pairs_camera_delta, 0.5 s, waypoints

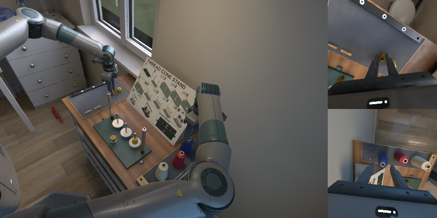R 124 120 819, -12 68 72, -72 44 -54, 60. L -325 -110 1109, -12 68 72, 16 -70 69, 25. Base. Camera 798, 13 -68 -72

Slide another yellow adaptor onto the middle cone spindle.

R: position x=+0 y=+0 z=+0 | L: position x=+25 y=-8 z=-74 rotation rx=+0.1 ry=+0.0 rz=+0.0 grip=-25 | base forward=+0 left=+0 turn_left=+0.0
